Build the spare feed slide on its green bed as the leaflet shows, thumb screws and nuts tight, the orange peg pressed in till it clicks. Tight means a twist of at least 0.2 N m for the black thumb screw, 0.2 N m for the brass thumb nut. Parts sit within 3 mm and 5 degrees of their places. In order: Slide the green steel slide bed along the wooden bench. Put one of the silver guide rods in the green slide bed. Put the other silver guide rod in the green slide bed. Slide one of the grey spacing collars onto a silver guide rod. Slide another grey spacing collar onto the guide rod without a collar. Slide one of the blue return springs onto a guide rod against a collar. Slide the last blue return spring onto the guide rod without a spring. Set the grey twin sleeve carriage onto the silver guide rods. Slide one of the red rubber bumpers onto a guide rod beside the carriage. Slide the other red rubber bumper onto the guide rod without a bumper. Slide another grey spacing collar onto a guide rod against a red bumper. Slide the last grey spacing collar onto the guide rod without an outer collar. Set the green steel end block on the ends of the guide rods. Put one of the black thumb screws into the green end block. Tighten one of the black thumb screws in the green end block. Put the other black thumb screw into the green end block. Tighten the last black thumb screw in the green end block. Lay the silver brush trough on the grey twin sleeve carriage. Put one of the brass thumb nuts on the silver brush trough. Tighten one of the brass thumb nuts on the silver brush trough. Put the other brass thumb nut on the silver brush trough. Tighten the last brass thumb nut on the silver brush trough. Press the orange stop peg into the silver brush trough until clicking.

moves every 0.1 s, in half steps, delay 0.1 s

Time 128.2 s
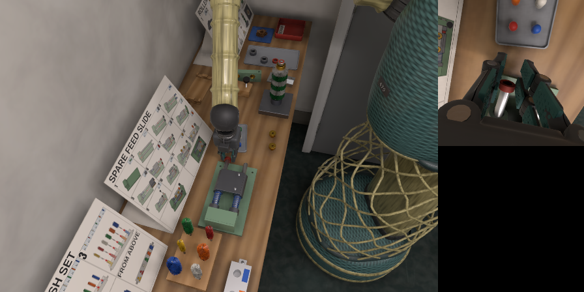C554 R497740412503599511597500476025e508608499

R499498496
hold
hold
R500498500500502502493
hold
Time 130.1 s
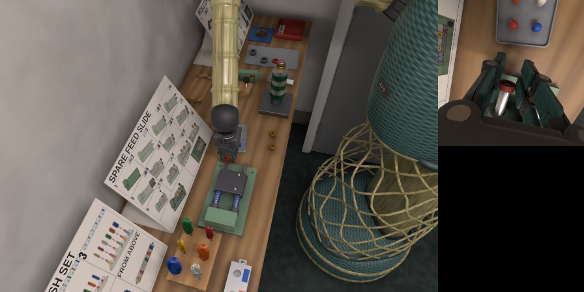C554 R497740411502599511597500475026e508607498

R498498490
R497498486e497508496
R497498486
R498498488
R498498488
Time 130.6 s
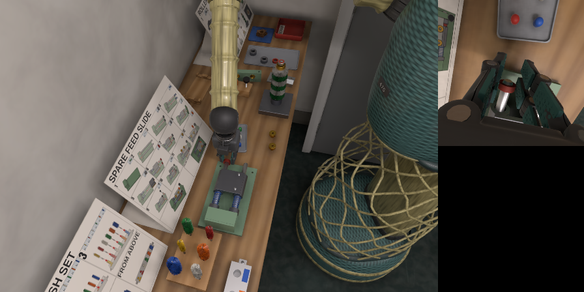C554 R497739409502599511597500475026e508608497

R497498486
R497498486
R497500486
R497500486
R497498486
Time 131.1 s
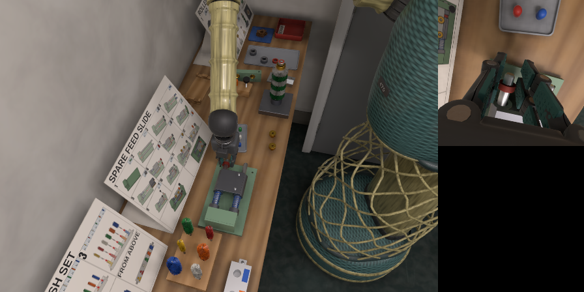C554 R496740406503599511597500475026e507609494

R495498487
R498498488
R498498488
R497500486
R497498486
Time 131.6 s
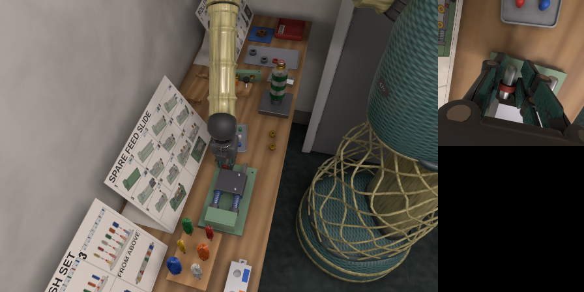C554 R495739403503599511597500475026e507609491

R496498489
R496498491
R499498494
hold
hold
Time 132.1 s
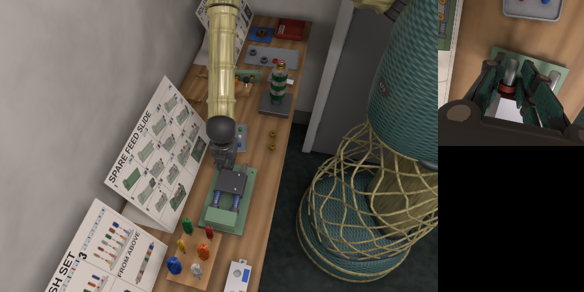C554 R495739401503599512597500475026e506609489

hold
R500498498500500500510
hold
hold
R502500500
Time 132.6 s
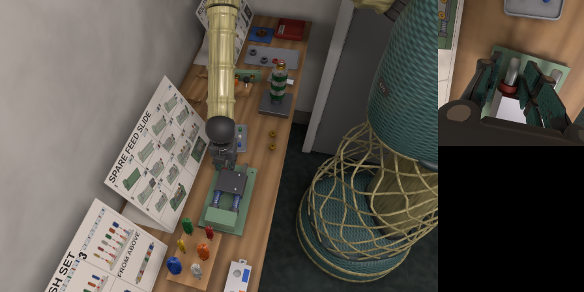C554 R494739401502599511597500475036e506609489

hold
hold
R502484500e502496512
R501466506500500500511
R500450531504504497500
R499444559509510492500e516466552
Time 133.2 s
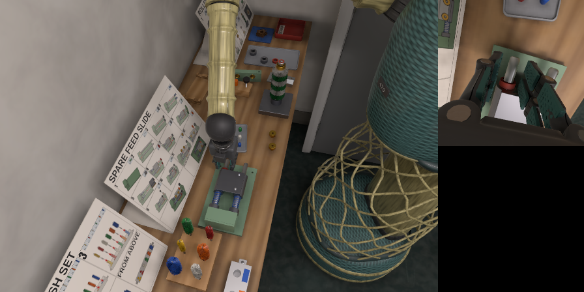C554 R494736401502599511597500475036e507607491

R497452594512516488500e520474572
R496462619515520485500e524478581
R496466627517520484500e525480581
R500468628519520484500e527482578
R514476628519522482500e529488576
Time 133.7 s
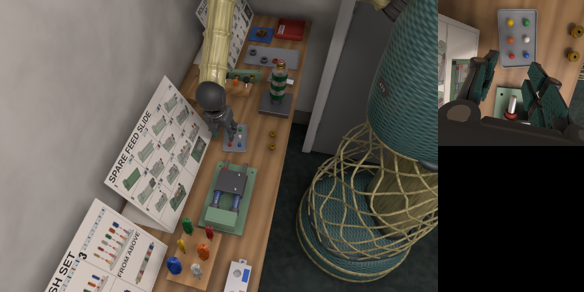C554 R494723427515597521592494461047e513599511

R528486627519522482500e530492574
R538494627519520484500e531494569
R544500624519520484500e531498567
R548502623521522482500e533500569
R548500625521522482500e535502567
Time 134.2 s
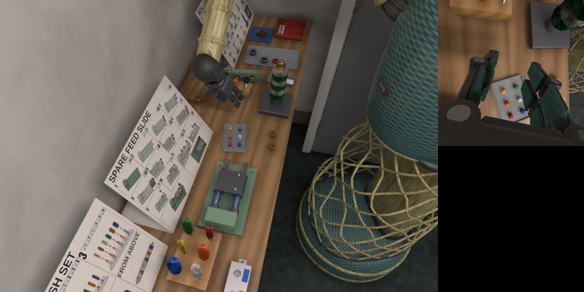C554 R502720462534589531581489442047e523597532

R548500625519520482500e539504568
R546500624519520484500e541504566
R546500624521522484500e543506563
R549502621521522482500e542508561
R556510616519520482500e542514559
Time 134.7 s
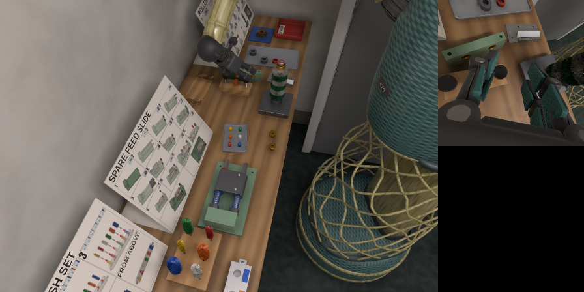C554 R514720497554576536565489425047e535598552

R566520610519520482500e539520556
R574532602519520484500e536526550
R581540597519520484500e533528547
R585542594519520484500e533532545
R580540589517518484500e532530541
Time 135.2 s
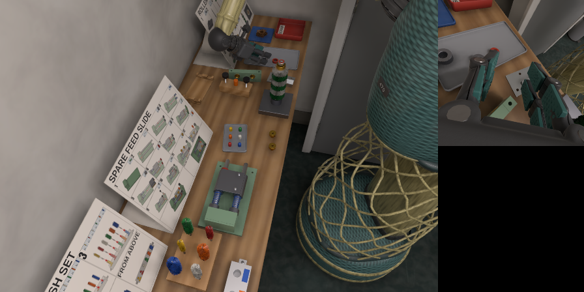C554 R533727526572561534547493412047e546604568

R564532571514514487500e526528532
R546522548511510492500e518518521
R525512524507504495500e508510511
Re498504500
hold
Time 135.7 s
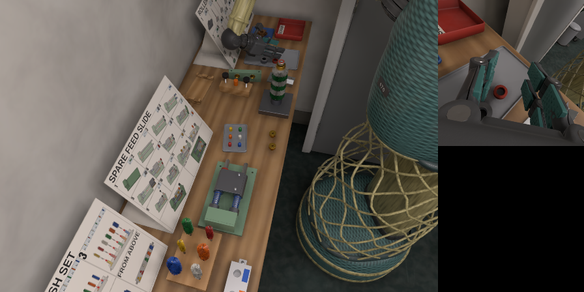C554 R548735543581549530536499407047e553610576

R500498500
R500502502500500500489
R498522502500500502500
R498542502502500502500
R498544502e480528492
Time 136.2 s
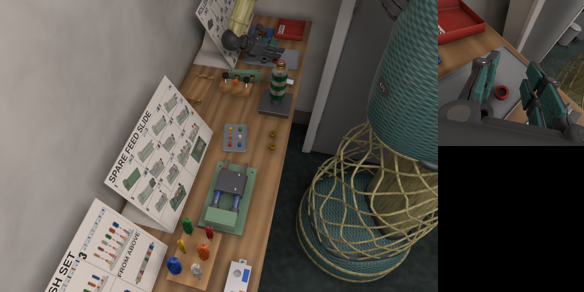C554 R548737543581549531536499407036e552611575

R498532500
R502518500
R502508498
hold
hold
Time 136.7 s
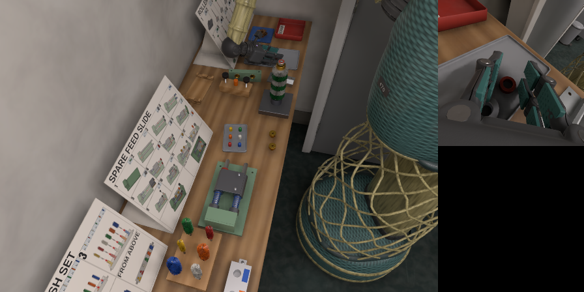C554 R548745543581549531536500407036e547616573

R502498500500500502488
hold
hold
hold
R500500500
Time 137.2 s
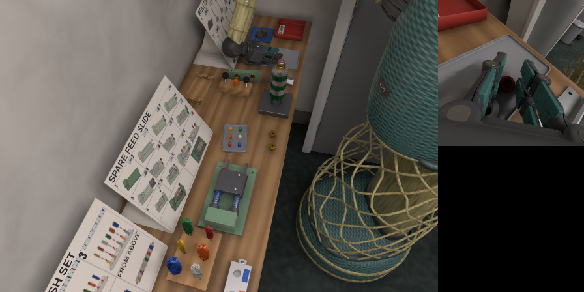C554 R548745543581550531536500407025e548616573

hold
hold
R500480498
R494458491496500503500
R473442464488494510500e527464511
R452434438481486518500e524460508
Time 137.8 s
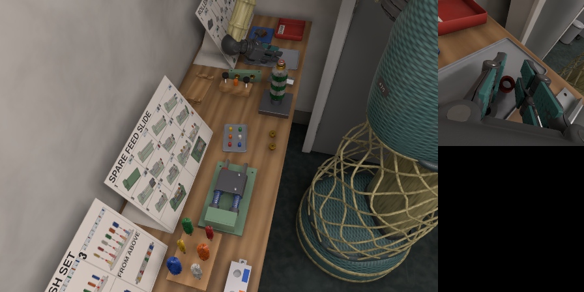C554 R547740543581551530536499407025e550612574

R438432422475484521500e521458504
R433434413472484524500e516460499
R432436409470482526500e511466496
R435442404470482526500e507472495
R447464392468482526500e496484489
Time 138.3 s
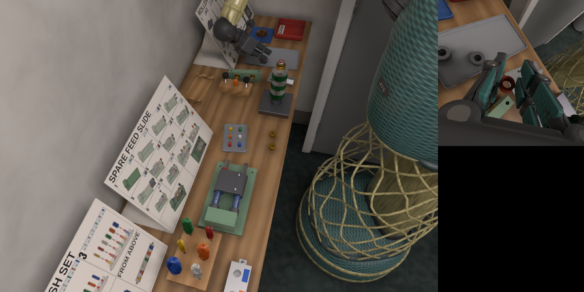C554 R532724524565571528549489414025e555601575

R457486378467480529500e485492485
R464496373465480529500e478498480
R467500370465480529500e476502480
R467502370465480529500e474506479
R467502370465482529500e471506477
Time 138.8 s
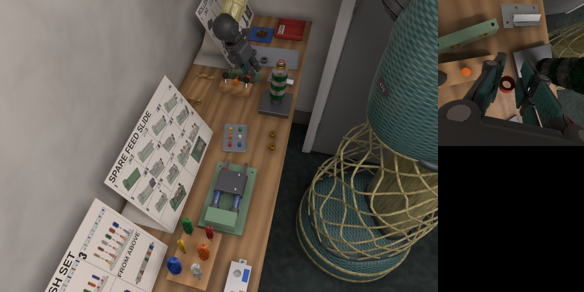C554 R518717489536593512571481432025e550598569

R467502370463482529500e471508475
R471504369463480529500e468512473
R482516371465480529500e461520467
R495532375465480529500e456528463
R508548378465482529500e454536462
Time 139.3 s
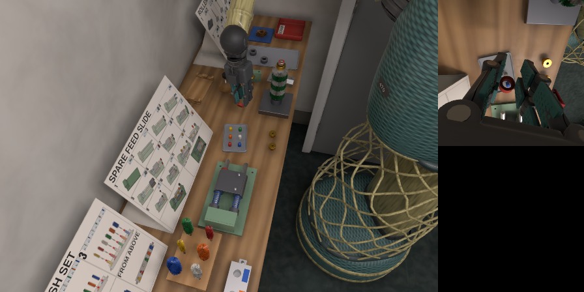C554 R510717457512599489586484451025e540600559

R518556383465482529500e451548456
R521558386466482527500e449564457
R520556392470484524500e451584465
R515554418477488519500
R508548448486494511500
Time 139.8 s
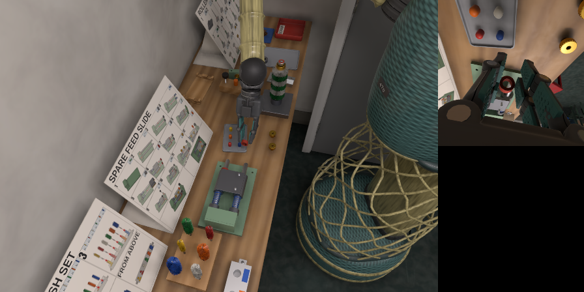C554 R513732421490591459596498472025e525614546

R503540471491498506500
R499530484
R501518494498500500500
hold
R500502500
